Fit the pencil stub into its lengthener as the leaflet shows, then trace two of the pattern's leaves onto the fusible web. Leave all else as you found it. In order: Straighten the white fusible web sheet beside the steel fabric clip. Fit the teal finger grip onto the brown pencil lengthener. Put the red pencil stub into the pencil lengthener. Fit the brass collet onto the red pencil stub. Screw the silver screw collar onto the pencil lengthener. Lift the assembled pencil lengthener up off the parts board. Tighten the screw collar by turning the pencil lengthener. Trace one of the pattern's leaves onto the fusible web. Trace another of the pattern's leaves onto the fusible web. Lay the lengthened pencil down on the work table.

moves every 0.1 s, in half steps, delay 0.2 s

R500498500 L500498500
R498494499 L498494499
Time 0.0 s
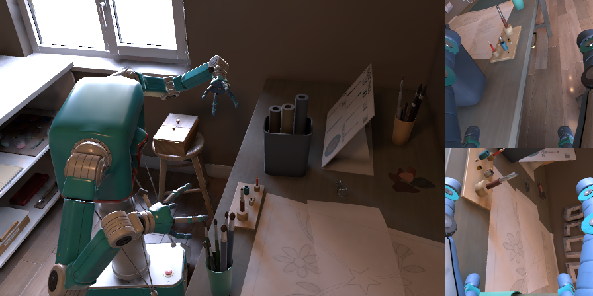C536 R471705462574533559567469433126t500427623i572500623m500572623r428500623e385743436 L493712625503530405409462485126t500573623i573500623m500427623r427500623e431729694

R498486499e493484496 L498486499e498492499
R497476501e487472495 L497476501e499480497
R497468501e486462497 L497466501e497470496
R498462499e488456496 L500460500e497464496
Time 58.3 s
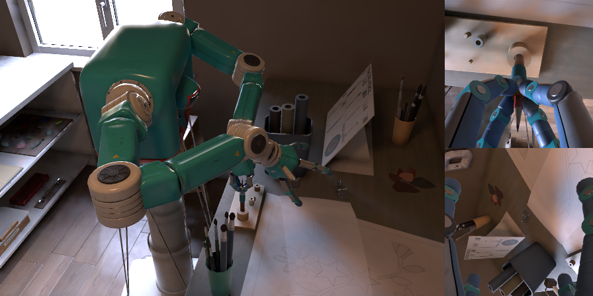C536 R545664448564571530427545550126t500427623i572500623m500573623r428500623e450624392 L508720503500600500559500419007t500510623i511500623m500489624r490500623e519653573

Lt500504500i504500500m500496500r496500500
Li503500500m500496500
Lt500502500
Lm500499500r498500500
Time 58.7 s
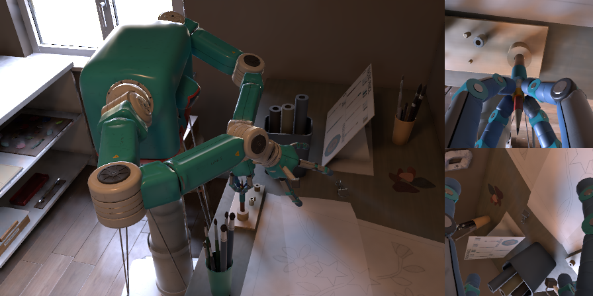C536 R545664448564571530427545550126t500427623i572500623m500573623r428500623e450624392 L508721503500600500559500419013t500514623i514500623m500487623r488500622e518653574

hold
Lr499500500
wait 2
L500488500t500504500i504500500m500496499r496500500
L500476500
L497456501m500496500
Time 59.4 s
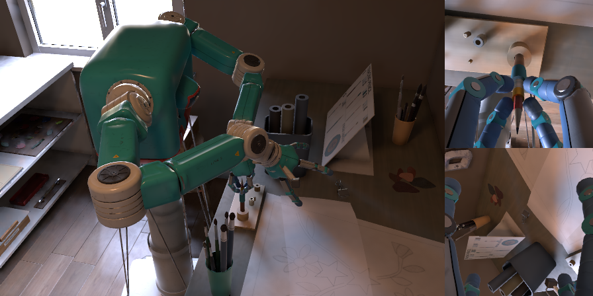C536 R545664448564571530427545550126t500427623i572500623m500573623r428500623e450624392 L508721503500600500559500419018t500515623i516500623m500484623r485500623e518653574

L499440502500502500500
L506438515500512500500e516474516
L513448530500522500500e521478529
L523466549500538500500e526482548
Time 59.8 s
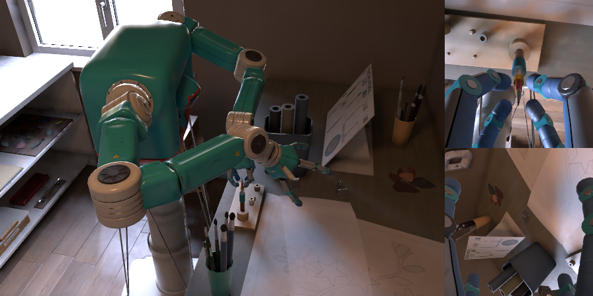C536 R545664448564571530427545550126t500427623i572500623m500573623r428500623e450624392 L508712503500600500558500419025t500519623i519500623m500481623r481500623e520648574

L531484560502550501500
L526506553502542501500
L518524537500530500500
L510538519500516500500
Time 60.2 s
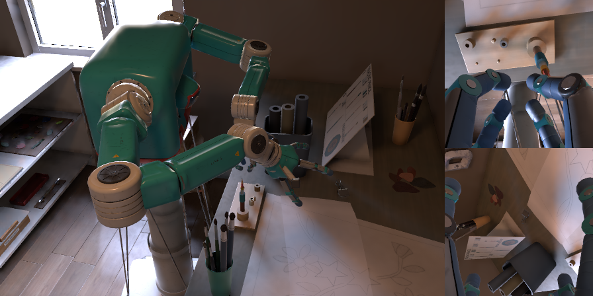C536 R545664448564571530427545550126t500427623i572500623m500573623r428500623e450624392 L513705513500600500534500406025t500519623i519500623m500480623r481500623e526644584

L503544506
L500548500
L498548499
L499548502
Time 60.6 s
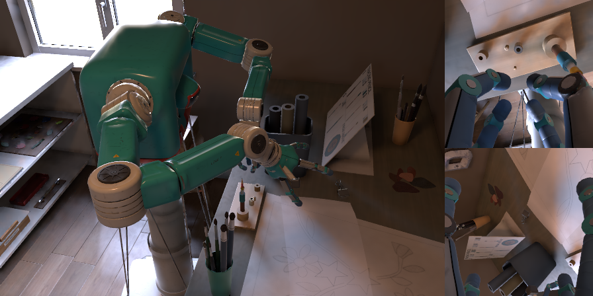C536 R545664448564571530427545550126t500427623i572500623m500573623r428500623e450624392 L516713518500600500520500402025t500519623i520500623m500480623r481500623e526647589

L498548499
L498548499
L500548500
L499546502
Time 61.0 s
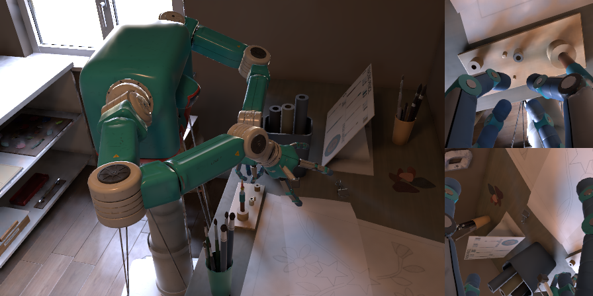C536 R545664448564571530427545550126t500427623i572500623m500573623r428500623e450624392 L516724518500600500521500402025t500519623i520500623m500480623r481500623e524653588

L499540502
L500528500
L500516500
L498506499
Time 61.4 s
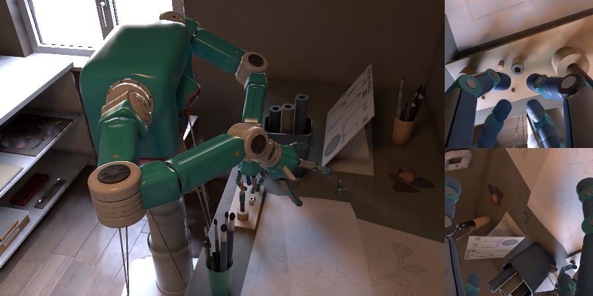C536 R545664448564571530427545550126t500427623i572500623m500573623r428500623e450624392 L516734518500600500521500402025t500519623i520500623m500480623r481500623e522659587

hold
hold
L499498502
hold
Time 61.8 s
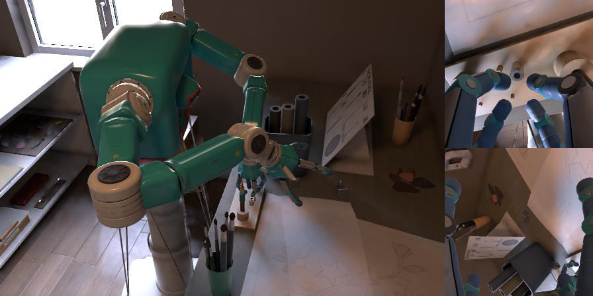C536 R545664448564571530427545550126t500427623i572500623m500573623r428500623e450624392 L516737518500600500521500402025t500519623i520500623m500480623r481500623e521660587

L499502502
L500510500
L500524500
L499536502
L501538503
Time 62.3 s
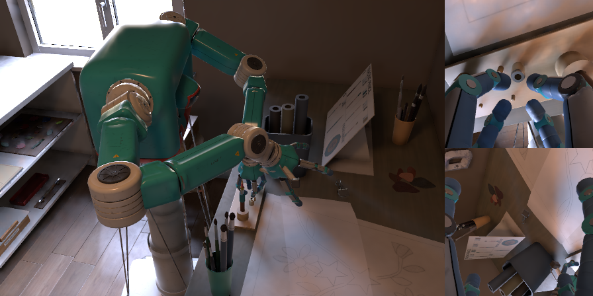C536 R545664448564571530427545550126t500427623i572500623m500573623r428500623e450624392 L516738518500600500521500402025t500519623i520500623m500480623r481500623e521661587

L502536501
L500526500
L498512499
hold
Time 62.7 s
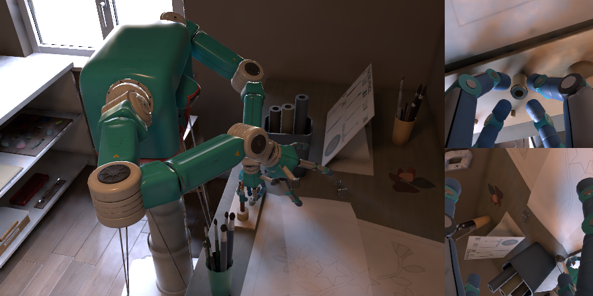C536 R545664448564571530427545550126t500427623i572500623m500573623r428500623e450624392 L516747518500600500521500402025t500519623i520500623m500480623r481500623e518665585

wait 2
Lt500496500i495500500m500505500r504500500
hold
Lt500495500m500505500r504500500
Lt500495500i495500500m500506500r505500500
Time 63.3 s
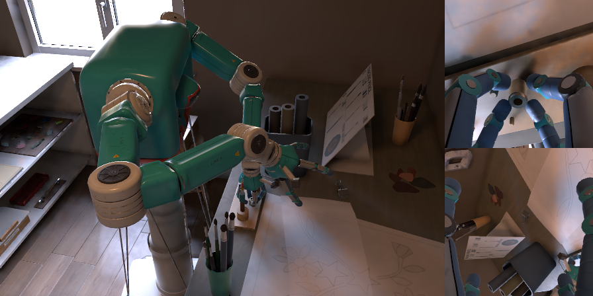C536 R545664448564571530427545550126t500427623i572500623m500573623r428500623e450624392 L516749518500600500521500402025t500519623i519500623m500481623r481500623e517666585

Lt500496500i495500500m500505500
Lt500495500i495500500m500506500r505500500
Lt500498499i497500499m500504498r502500499
Lt500495497i493500496m500509495r507500496
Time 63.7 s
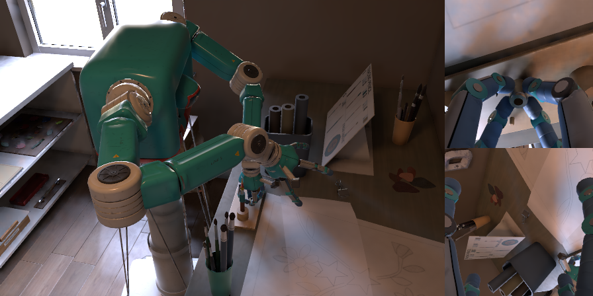C536 R545664448564571530427545550126t500427623i572500623m500573623r428500623e450624392 L516749518500600500521500402014t500514623i514500624m500486624r486500623e517666585

Lt500492495i488500493m500514492r512500493
Lt500490495i486500492m500515492r513500493
Lt500491495i487500493
Lm500514492
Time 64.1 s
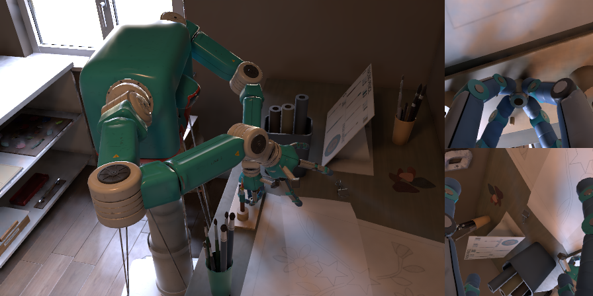C536 R545664448564571530427545550126t500427623i572500623m500573623r428500623e450624392 L516749518500600500521500402012t500513623i513500623m500487623r487500623e517666585

hold
hold
L500488500
L499474502
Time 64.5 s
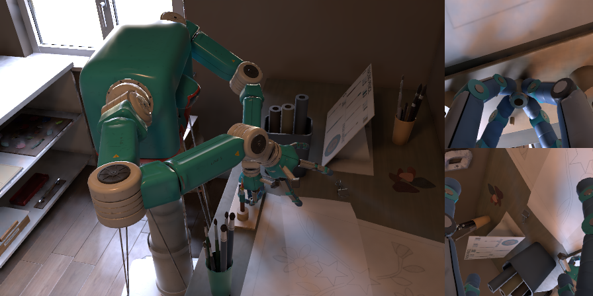C536 R545664448564571530427545550126t500427623i572500623m500573623r428500623e450624392 L516749518500600500521500402012t500513623i513500623m500487623r487500623e517666585

L497452501
L498432499
L498424499
L497420496
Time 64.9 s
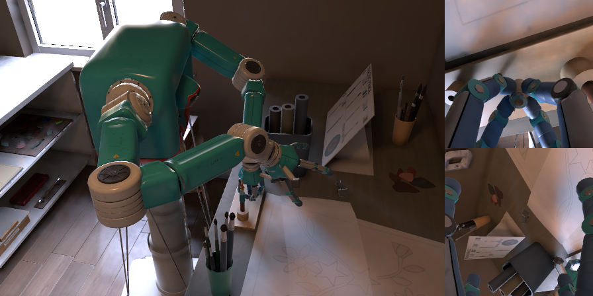C536 R545664448564571530427545550126t500427623i572500623m500573623r428500623e450624392 L516741518500600500521499402012t500513623i513500623m500487623r487500623e519663586

L492416489
L488414480
L482412470
L476412460
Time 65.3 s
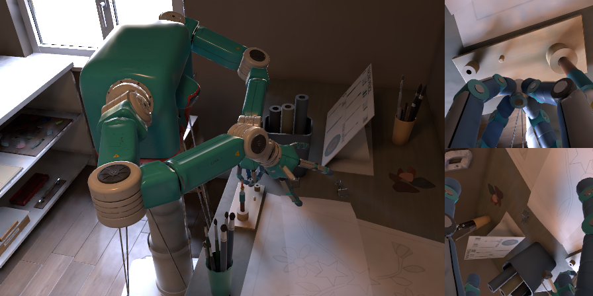C536 R545664448564571530427545550126t500427623i572500623m500573623r428500623e450624392 L516724517500600500521499402012t500513623i513500623m500487623r487500623e524654587

L471422453
L470432450
L478454461
L487472475
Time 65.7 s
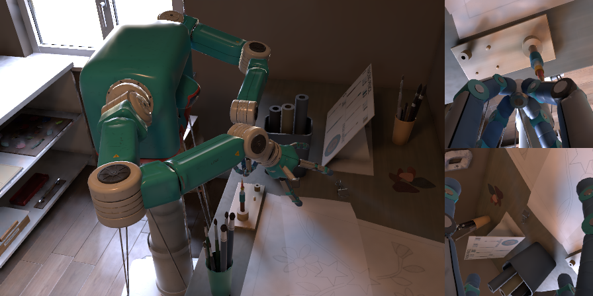C536 R545664448564571530427545550126t500427623i572500623m500573623r428500623e450624392 L511706508500600500521500402012t500513623i513500623m500487623r487500623e524645580

L492486489
hold
hold
L499504502t500489494i484501491m500516491r515501492
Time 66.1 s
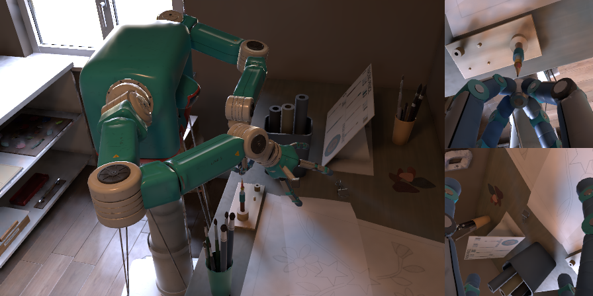C536 R545664448564571530427545550126t500427623i572500623m500573623r428500623e450624392 L508701503500600500521500402012t500513623i513500623m500487623r487500623e522641574

L501510503501500498500t500483489i475501483m500525483r524501484
L501516503502500496500t500479486i471501478m500529478r528501479
L499520502i471501478m500530478r528501479
L499530502r528501480
L499538502i472501479e493528501
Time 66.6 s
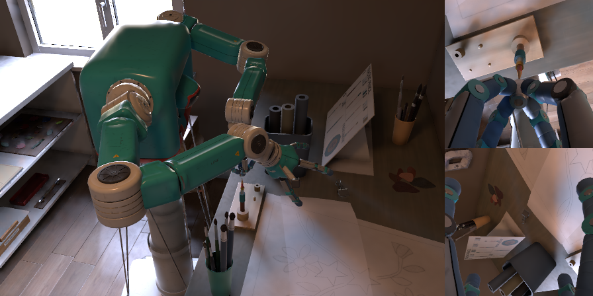C536 R545664448564571530427545550126t500427623i572500623m500573623r428500623e450624392 L509704503501600501521500402011t500512622i512500622m500488623r488500622e522642574

L500538500i472501479e491530500
L500536500
L498526499499500497500
L497514501499508497500
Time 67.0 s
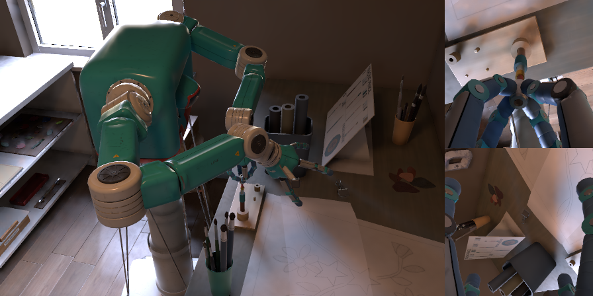C536 R545664448564571530427545550126t500427623i572500623m500573623r428500623e450624392 L509712503501600501521500402010t500512622i512500622m500488623r488500622e520647574

L499504502500542500500
L501502503502578501500
L499502502502594501500
L499502502502598501500
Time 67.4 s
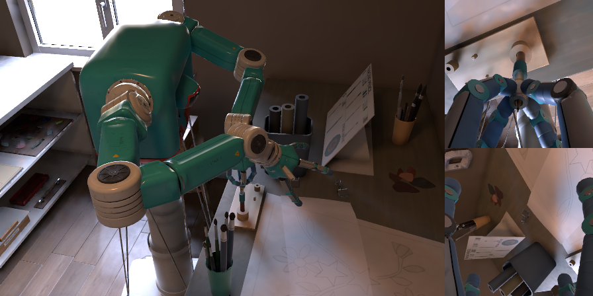C536 R545664448564571530427545550126t500427623i572500623m500573623r428500623e450624392 L508715503502600500507500400010t500512622i512500622m500488623r488500622e520648573

L499502502502600501500
L499504502502600501500
L501506503502600501500
L502500501502596501500
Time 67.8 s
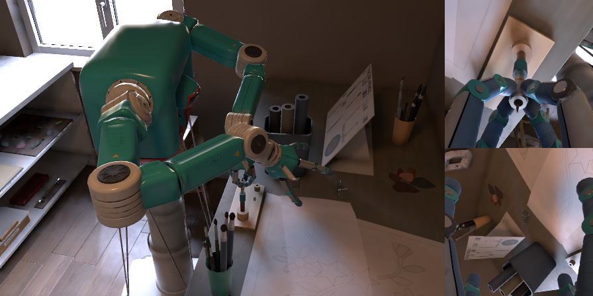C536 R545664448564571530427545550126t500427623i572500623m500573623r428500623e450624392 L508715503502600499440500420010t500512622i512500622m500488623r488500622e521645573

L500500500502598501500
L500500500502600501500
L500500500502598501500
L500500500500596500500
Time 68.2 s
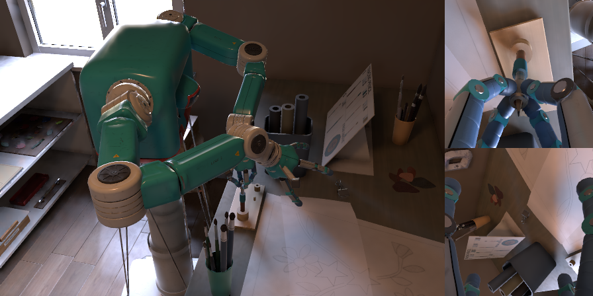C536 R545664448564571530427545550126t500427623i572500623m500573623r428500623e450624392 L509717504501600498401500483010t500512622i512500622m500488623r488500622e521642573

L497500501500598500500
L499500502502594501500
L500500500502578501500
L498498499502556501500
